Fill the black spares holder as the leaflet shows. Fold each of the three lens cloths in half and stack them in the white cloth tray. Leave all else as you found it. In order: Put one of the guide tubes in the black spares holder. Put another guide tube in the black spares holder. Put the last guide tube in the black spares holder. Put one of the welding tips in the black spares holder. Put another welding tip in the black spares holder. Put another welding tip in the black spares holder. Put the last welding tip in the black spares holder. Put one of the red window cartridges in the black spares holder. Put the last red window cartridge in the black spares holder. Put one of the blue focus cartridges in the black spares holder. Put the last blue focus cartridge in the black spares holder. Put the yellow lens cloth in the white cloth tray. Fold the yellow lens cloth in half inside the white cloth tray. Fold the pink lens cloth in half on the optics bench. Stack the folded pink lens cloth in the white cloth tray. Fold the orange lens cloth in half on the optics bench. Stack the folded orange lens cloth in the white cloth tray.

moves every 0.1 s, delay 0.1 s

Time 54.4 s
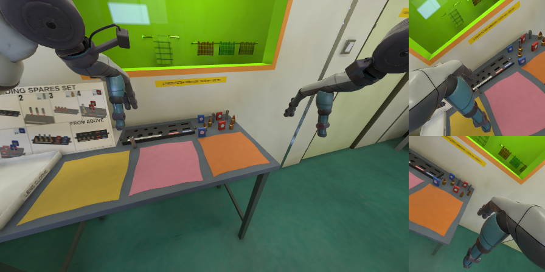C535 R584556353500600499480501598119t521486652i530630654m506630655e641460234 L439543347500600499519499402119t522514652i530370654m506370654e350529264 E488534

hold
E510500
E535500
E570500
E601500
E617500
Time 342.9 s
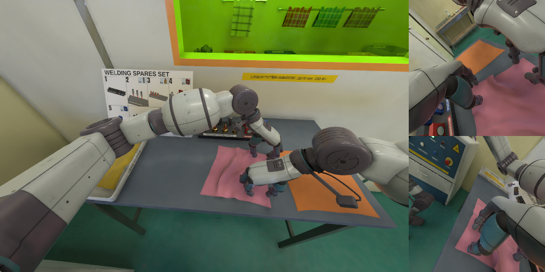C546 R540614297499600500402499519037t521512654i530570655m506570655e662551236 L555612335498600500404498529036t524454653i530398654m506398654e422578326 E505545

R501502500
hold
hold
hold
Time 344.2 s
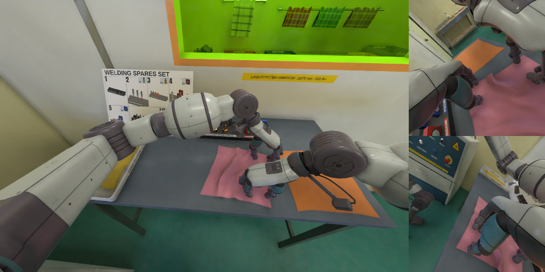C546 R540616297499600501402499520037t521512654i530570655m506570655e662552236 L556615335500600500405500530036t524454653i530398654m506398654e422581326 E505545

Rt500499499 Lt500496499
Rt500498500 Lt499493498
Lt498495498
Rt501500500 L500502500t499500500
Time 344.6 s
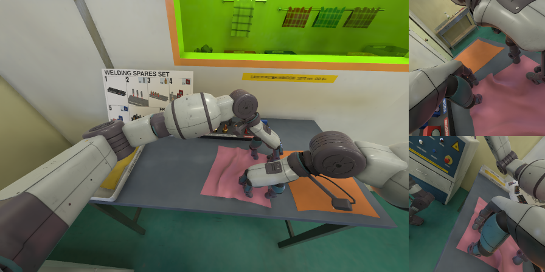C546 R539616297499600501402499520038t521511653i530570654m506570654e662552236 L556615335500600500405500530031t524449652i530398654m506397654e422581326 E505545

Rt500501500 L500502500500500501500t501504501
Lt501505502
hold
hold
R501501500500500501500 L500502500500500500500t500501500
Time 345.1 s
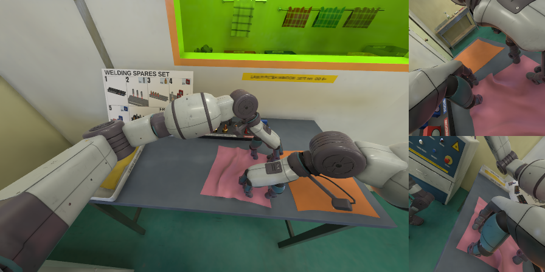C546 R539616297499600501402499520038t521511653i530570654m506570654e662552236 L556615335500600501405500530034t524452653i530398654m506397654e422581326 E505545

L499503500t500500499
L499503500500500499500t499501499
R500502500t500498500 Lt498501499
Rt499497500 L500502500t499499499
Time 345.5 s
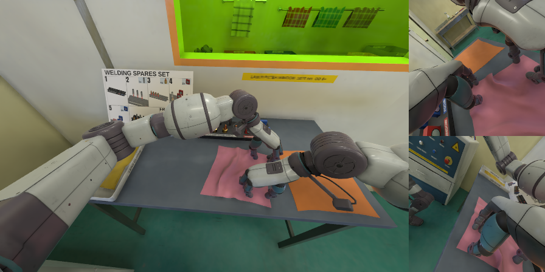C546 R540616297499600501402498520038t520512653i530570655m506570654e663552236 L556615335501600501405500530035t524453652i530398654m506397654e422581325 E505545

Rt499498500 Lt499496499
Rt499499500 Lt501498500
Rt499500500 Lt501501501
Rt499501501
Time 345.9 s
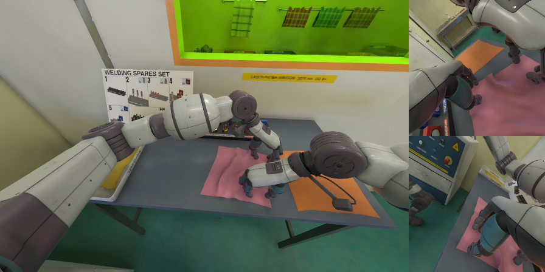C546 R540616297499600501402499520038t520511654i530570654m506570654e663552236 L556615334501600501405501530033t523452652i530398654m506398654e422581325 E505545

Rt499502501 Lt501502501
Rt501515500
Rt502517500 Lt500500501
Lt500499500
L499502500t499498499
Lt499497498
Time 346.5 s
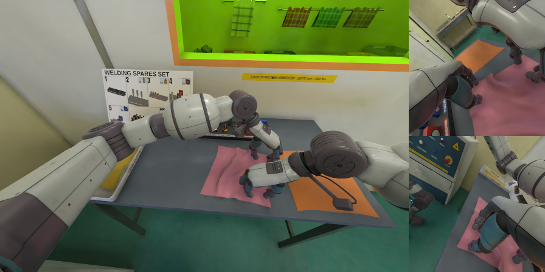C546 R540616297499600501402499520030t521519655i530570655m506570654e662552236 L556615335501600501405501530033t523452653i530398654m506398654e422581325 E505545

hold
Lt501502501
Lt501504502
hold
Lt501502501
hold
Lt500502500
Lt500501499
Lt499501499
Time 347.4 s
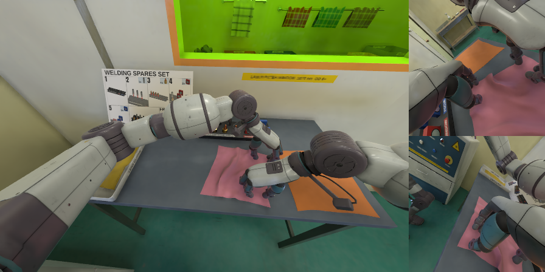C546 R540616297500600500402500520028t521521655i530570655m506570654e662552236 L556615335501600501405501530033t523452652i530398654m505398654e421581325 E505545

Li500507501m500507502
Lt501501501i502506502m499506502
Li502506501m499506502
Li501506501m499508500
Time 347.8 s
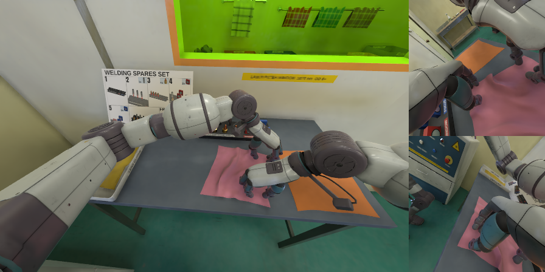C546 R540616297500600501402500520028t521522655i530570655m506570654e662552236 L556615334502600501405501530031t523453652i531403656m505400656e421582325 E505545

Li500507501m500509500
Lt500501501i500507501m500509500
Li500509500m501509500
Li499511499m501509499
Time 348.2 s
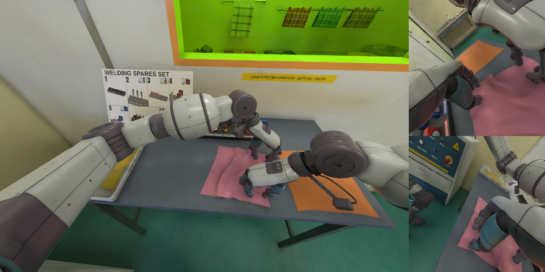C546 R540616297500600501402499520028t521522655i530570655m506570654e662552236 L556615334502600501405502531026t524453653i532407657m504407656e421582325 E505545

Li499512498m501509498
Li499512498m500509498
Li499511498m500509498
Li500509499m500508499
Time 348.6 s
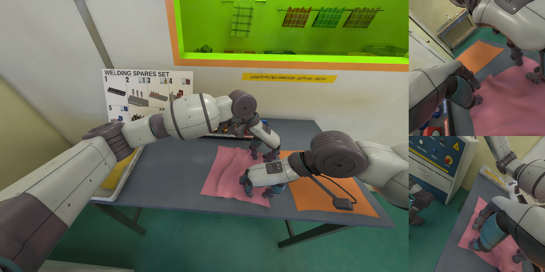C546 R540616297500600501402499520028t521522655i530570655m506570654e662552236 L556615334502600500405502530019t524454653i531413656m505417655e421582325 E505545

L499504501501500501500i500509499m501508499
Li500509498m501508498
L498504501i499510498m501509498
Li499510498m500509497
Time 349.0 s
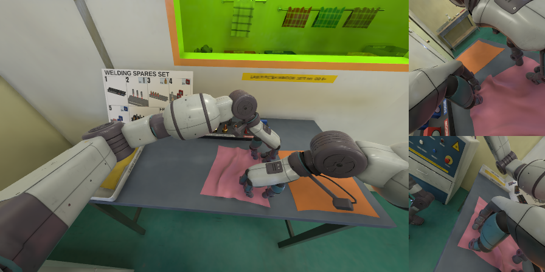C546 R540616297500600501402499520028t521522655i530570655m506570654e662552236 L556615334502600501405501530010t524454653i531419656m506427653e421582325 E505545

Li499509498m500507498
Li500509498
Li500509497
Lt498503501i500508498
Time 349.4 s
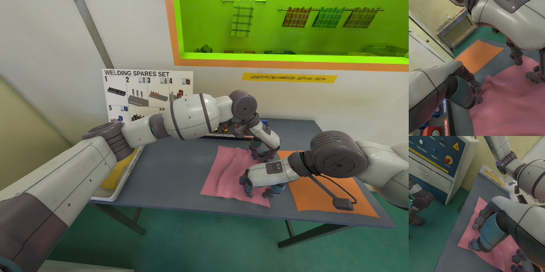C546 R540616297500600500402500520028t521522655i530570655m506570654e662552236 L556615334501600501405501530000t524453653i530430654m506436651e421581325 E505545

Lt497504501
Lt496506501
Lt496506501
Lt496506501
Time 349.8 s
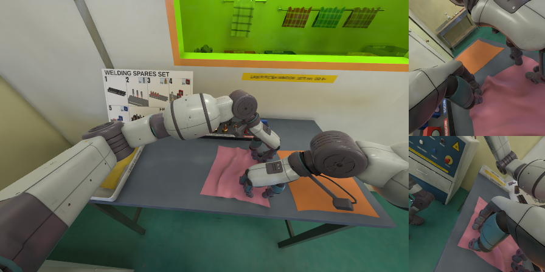C546 R540616297500600501402499520027t521522655i530570655m506570654e662552236 L556615334501600501405500530000t523454653i530435653m506437651e422581325 E505545

Lt496505501
Lt496503501
Rt500517498i500507500m500508500 Lt496502500
R499501501i500511500m500511500 L499502502t497501500
R499499501t501513498i500514500m500513500 L499501502t497500500
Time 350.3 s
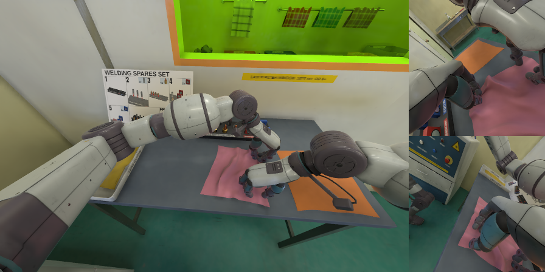C546 R540616297500600501402499520026t521528654i530573654m506574654e662552236 L556615334501600501405500530000t521455654i530437652m506437651e422581325 E505545

R500496501t501501498i500513500m500512500 L500500502t497499500
R500494500t500492500i500509500m500509500 L500499501t498498500
R500495499t500491501 L500498500t500497499
R501498500t500493501 L500497500t503499500
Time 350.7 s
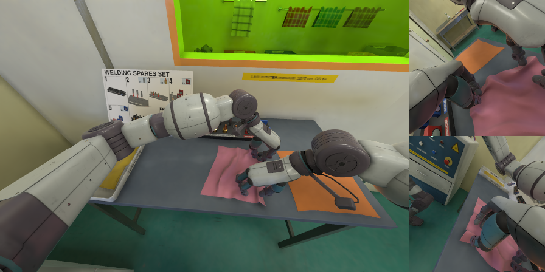C546 R540615297499600501402498520036t521532653i530588654m505588654e663552236 L556615334501600501405500530000t518454654i530437652m506437651e422581325 E505545

Lt505500500
R501500500500500499500 L500498500t505501500
R501500499 L500498500
L500497500
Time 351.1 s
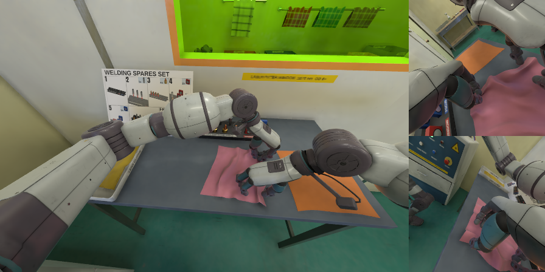C546 R540614296499600501402499520042t521527653i530589654m505590654e663552235 L556614334501600501405500530000t523454653i530437652m506437651e422581325 E505545

R501500500 L500497500
hold
R500502500 L500498500
R500502500
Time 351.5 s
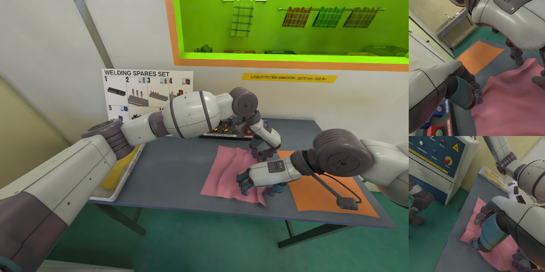C546 R540614296499600501402499520042t521527653i530589654m505590654e663552235 L556613334501600501405500530000t523455653i530437652m506437651e422580326 E505545

hold
L500500500
R500501500t500505500i500497500m500497500 Lt498503500i500489503m500489504
R501502499t500506500i500495500m500495500 Lt498507500i500486503m500486504
Rt500506500 Lt498510500i500484502m500485503
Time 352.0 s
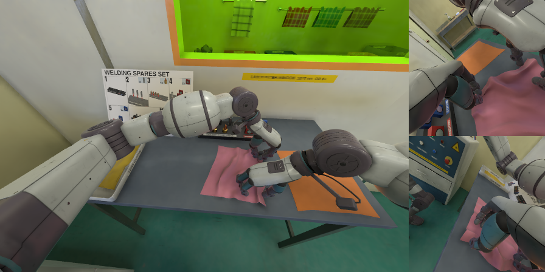C546 R540615296499600501402499520040t521528653i530588654m505589654e663552235 L556612334501600501405500530000t523455653i530435653m506435651e422580326 E505545

R501501499t500505500i500495500m500495500 Lt499511500i500487501m500488501
Rt500504500i500495500m500495500 Lt500511500i500488500m500489500
Rt500504500i500495500m500495500 Lt500509500i500491500m500491500
Rt500504500i500495500m500495500
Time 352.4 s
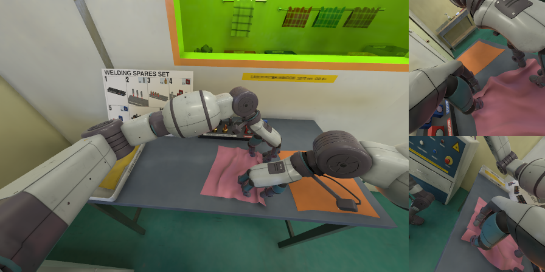C546 R541615296499600501402499520027t522535653i530582655m506582654e663552235 L556612334501600501405500530031t521468653i530416655m506416655e422580326 E505545

Rt500504500i500495500m500495500
Rt500504500i500495500m500495500
Rt500504500i500495500m500495500
Rt500505500i500495500m500495500
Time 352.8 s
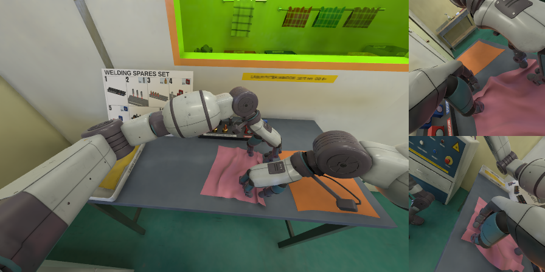C546 R541615296499600501402499520016t522539653i530576655m506576655e663552235 L556612334501600501405500530041t521473653i530411655m506411654e422580326 E505545

Rt500505500i500495500m500495500
Rt499505500i500495500m500495500
Rt499505500i500495500m500495500
Rt500505500i500494500m500495500
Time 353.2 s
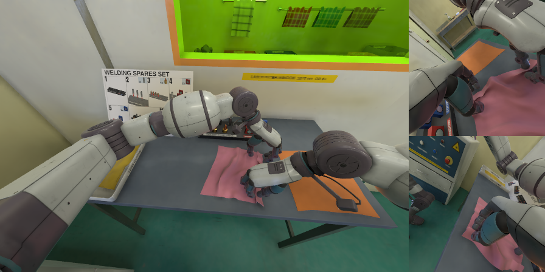C546 R541615296499600501402499520004t522545653i530570655m506570655e663552235 L556612334501600501405500530041t521473653i530411655m506411654e422580326 E505545

Rt500505500i500494500m500494500
Rt500506500i500494499m500494500
Rt500507499
Rt501509498i500492498m500498499
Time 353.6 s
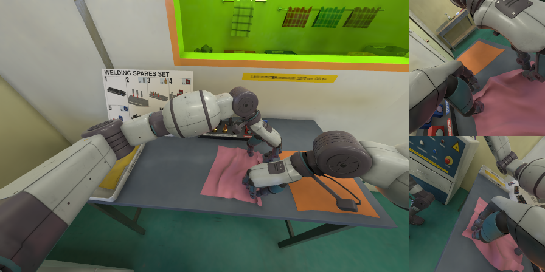C546 R541615296499600501402499520000t521548654i530566656m505563655e663552235 L556612334501600501405500530041t521473653i530411655m506411654e422580326 E505545

Rt502518494i499487495m501495497
Rt503526489i498481492m501492495
R500501500t504528488i498482492m501491495
Rt504528489
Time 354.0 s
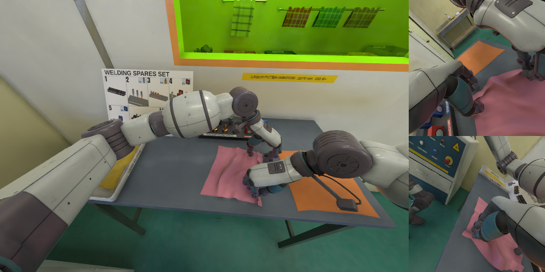C546 R541615296499600501402499520000t520549654i529561654m506562655e663552235 L556612334501600501405500530041t521473653i530411655m506411654e422580326 E505545

hold
Ri496495497
hold
Ri496493497
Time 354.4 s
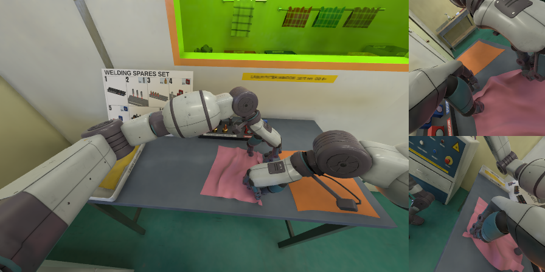C546 R541615296499600501402499520000t518551653i533553652m505563655e663552235 L556612334501600501405500530041t521473653i530411655m506411654e422580326 E505545

Ri497489495
Ri497487494
L502500501
L504500501
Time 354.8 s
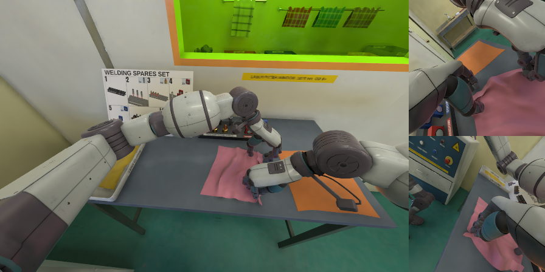C546 R541615296499600501402499520000t517555652i531558653m505563655e663552235 L556612334501600501405500530041t521473653i530411655m506411654e422580326 E505545

L506501501
L507501501
L507502502
L506503502
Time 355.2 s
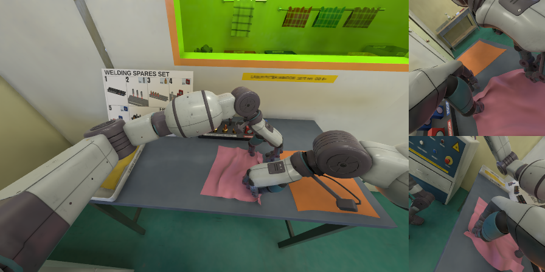C546 R541615296499600501402499520000t515554652i527559653m505564655e663552235 L558613335501600501405500530041t521473653i530411655m506411654e424580326 E505545

L503505501
L501505500
L500503500
hold
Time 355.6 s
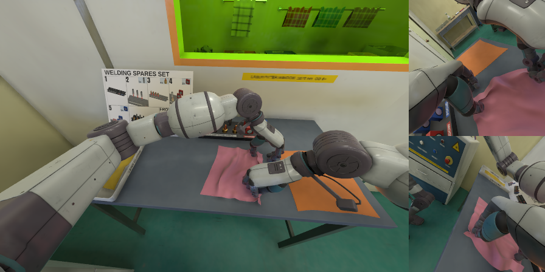C546 R541615296499600501402499520000t515554652i527559653m505564655e663552235 L559614335501600501405500530041t521473653i530411655m506411654e425581326 E505545

hold
Lt500495500i500504500m500503500
L500501500t500491500i500507500m500507500
Lt500488500i500510500m500510500
Lt500495500m500511500
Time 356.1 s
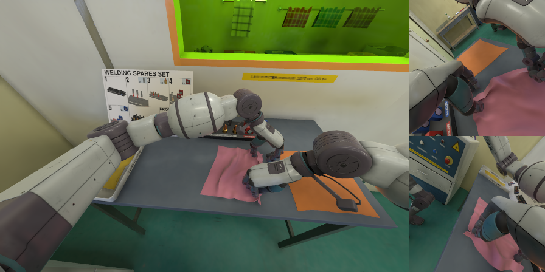C546 R541615296499600501402499520000t515554652i527559653m505564655e663552235 L559615335501600501405500530034t521469653i530414655m506414655e425581326 E505545

Lt500496500i500506500m500505500
Li500502500m500500499
Lt501492498i500505499m500501499
Lt500498500i500502500m500502500
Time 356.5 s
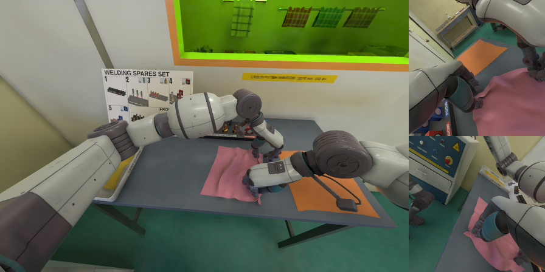C546 R541615296499600501402499520000t515554652i527559653m505564655e663552235 L559615335501600501405500530019t521462654i530423655m506423654e425581326 E505545

Lt500497499i500503499m500501500
Lt500493498i500506498m500502499
Lt500501500i499500500m500499500
Lt500498500i500501500m500501500
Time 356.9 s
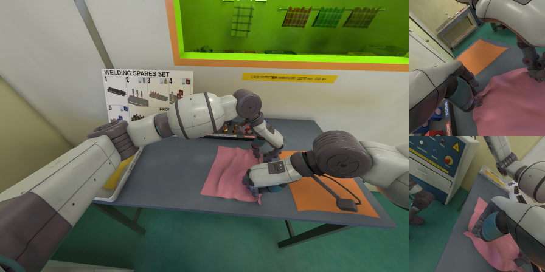C546 R541615296499600501402499520000t515554652i527559653m505564655e663552235 L559615335501600501405500530010t522457652i530427654m506424654e425581326 E505545

Lt500496499i500502500m500502500
Li500504499
Lt500504501i500497501m500500501
hold
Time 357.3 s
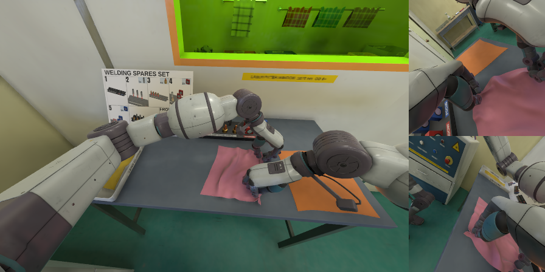C546 R541615296499600501402499520000t515554652i527559653m505564655e663552235 L559615335501600501405500530003t522452651i530430653m506426653e425581326 E505545

hold
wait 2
Lt500498500i500503500m500503500
Lt500496500i500505500m500505500
L500501500t500496500i500505500m500505500
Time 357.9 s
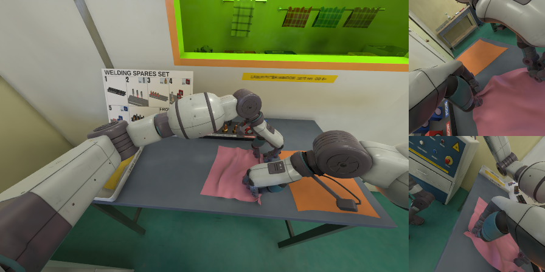C546 R541615296499600501402499520000t515554652i527559653m505564655e663552235 L559615335501600501405500530012t522458653i530426655m506426655e425581326 E505545

Lt500496500i500505500m500505500
Lt500496500i500506500m500505500
Li500506500m500505500
Lt500496500i500507499m500506499
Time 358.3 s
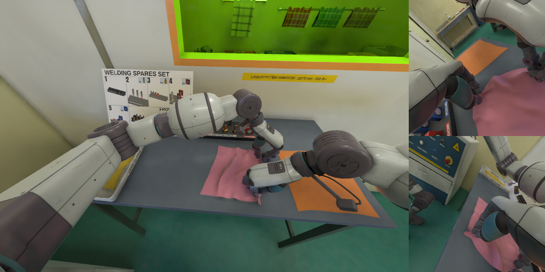C546 R541615296499600501402499520000t515554652i527559653m505564655e663552235 L559615335501600501405501530001t522453653i530431655m506432655e425581326 E505545

Lt500495500i500507499m500506500
Lt500496500i500504499
Lt500494498i500507498m500503498
Lt500489497i499511497m500505497
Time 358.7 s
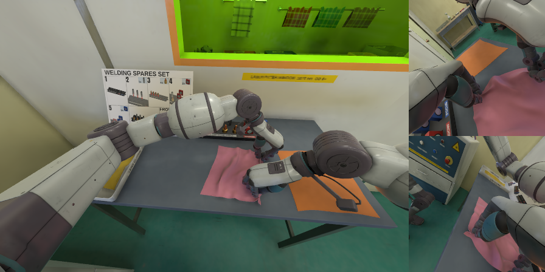C546 R541615296499600501402499520000t515554652i527559653m505564655e663552235 L559615335501600501405501530000t522454654i530434656m506436656e425581326 E505545

Lt501486496i499512496m500506497
Li499512496
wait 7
R500499500 L500500501
R500498500 L500498501
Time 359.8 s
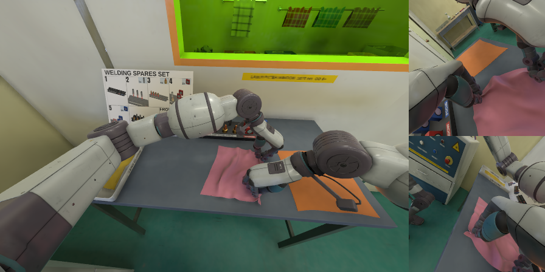C546 R541615296499600501402499520000t515554652i527559653m505564655e663552235 L559615335501600501405500530000t521454654i530436655m505437656e425581326 E505545

R500496500 L500496501
R500495500 L500494500
R500492500 L500492500
R500490500 L500490500
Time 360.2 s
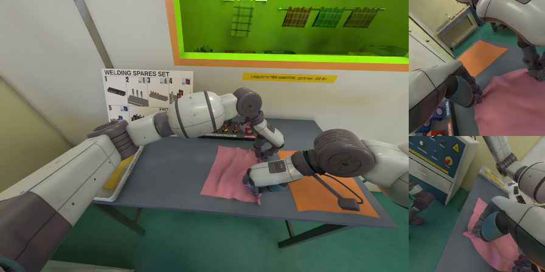C546 R541614296499600501402499520000t514554652i527559653m505564655e663551234 L559613335501600501405500530000t521454654i530436655m505437656e425581326 E505545

R500489500 L500489500
R500489500 L500489499
R500489500 L500489499
R500489500t507497501i503503501m501500499 L500490500
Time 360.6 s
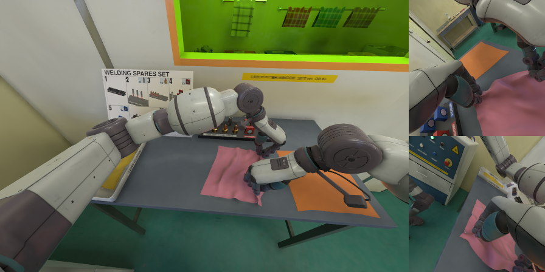C546 R541610296499600501402499520000t514554652i527559653m505564655e663550234 L559609335501600501405500530000t521454654i530436655m505437656e426579327 E505545

R500492500t506497501i503506501m501501499 L500492501
R500495500t506497501i503506502 L500494501
R499497500t504500500i502504501
Rt504499500i501504501m500499500
